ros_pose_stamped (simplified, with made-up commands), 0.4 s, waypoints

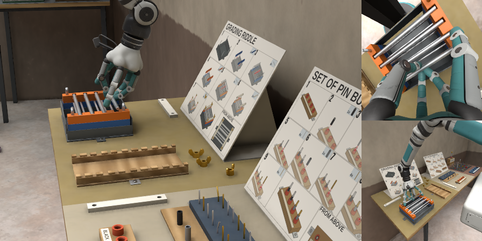R 560 38 87, -36 12 -92, 92 -9 -37, 7, tips 0 -12 147, 90 -29 145, 7 9 147, -6 9 146, -89 -29 145. Base. Camera 145 -1547 578, 34 88 -33, 93 -37 -1
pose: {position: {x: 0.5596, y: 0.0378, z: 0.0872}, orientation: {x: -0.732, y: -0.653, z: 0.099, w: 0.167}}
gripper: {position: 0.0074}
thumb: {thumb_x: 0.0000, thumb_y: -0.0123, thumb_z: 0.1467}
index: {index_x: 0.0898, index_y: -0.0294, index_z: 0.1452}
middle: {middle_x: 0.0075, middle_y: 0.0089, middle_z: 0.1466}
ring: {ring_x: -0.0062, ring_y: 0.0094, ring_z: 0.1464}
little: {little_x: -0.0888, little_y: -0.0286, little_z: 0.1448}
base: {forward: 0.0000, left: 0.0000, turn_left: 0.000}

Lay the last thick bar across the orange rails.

pose: {position: {x: 0.5606, y: 0.0369, z: 0.0770}, orientation: {x: -0.735, y: -0.649, z: 0.099, w: 0.168}}
gripper: {position: 0.0000}
thumb: {thumb_x: 0.0000, thumb_y: -0.0034, thumb_z: 0.1418}
index: {index_x: 0.0895, index_y: -0.0295, index_z: 0.1454}
middle: {middle_x: 0.0044, middle_y: 0.0031, middle_z: 0.1432}
ring: {ring_x: -0.0026, ring_y: 0.0036, ring_z: 0.1427}
little: {little_x: -0.0889, little_y: -0.0286, little_z: 0.1448}
